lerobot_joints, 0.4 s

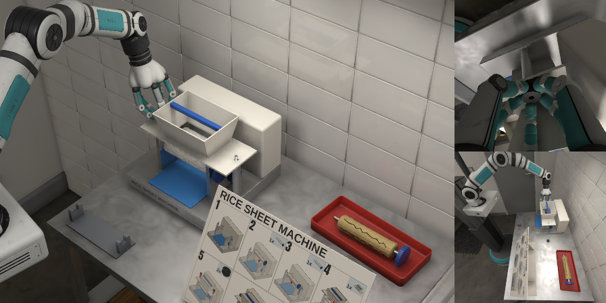R joints -27 53 69 -19 64 102, 671 231 191, 5 -30 -95, 40 -87 30, 25, tips 0 -18 145, 20 -6 147, 13 18 148, -12 18 147, -19 -5 146. Torso joints 830. Base. Camera -195 -1190 1438, 47 60 -65, 78 -63 -3
{"j1.pos": -27.1, "j2.pos": 53.5, "j3.pos": 68.9, "j4.pos": -18.9, "j5.pos": 64.3, "j6.pos": 102.3, "grip.pos": 16, "thumb_x.pos": 0.0, "thumb_y.pos": -18.1, "thumb_z.pos": 145.0, "index_x.pos": 19.8, "index_y.pos": -6.4, "index_z.pos": 146.8, "middle_x.pos": 13.3, "middle_y.pos": 17.8, "middle_z.pos": 147.8, "ring_x.pos": -12.1, "ring_y.pos": 18.2, "ring_z.pos": 146.9, "little_x.pos": -18.9, "little_y.pos": -4.7, "little_z.pos": 146.1, "t1.pos": 829.9, "forward.pos": 0.0, "left.pos": 0.0, "turn_left.pos": 0.0}

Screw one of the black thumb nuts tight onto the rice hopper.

{"j1.pos": -27.2, "j2.pos": 53.9, "j3.pos": 68.7, "j4.pos": -19.7, "j5.pos": 64.5, "j6.pos": 130.7, "grip.pos": 6, "thumb_x.pos": 0.0, "thumb_y.pos": -13.5, "thumb_z.pos": 143.3, "index_x.pos": 13.8, "index_y.pos": -2.4, "index_z.pos": 143.7, "middle_x.pos": 3.5, "middle_y.pos": 8.8, "middle_z.pos": 140.9, "ring_x.pos": -8.1, "ring_y.pos": 5.2, "ring_z.pos": 140.9, "little_x.pos": -10.4, "little_y.pos": -2.5, "little_z.pos": 141.8, "t1.pos": 829.6, "forward.pos": 0.1, "left.pos": -0.2, "turn_left.pos": 0.0}
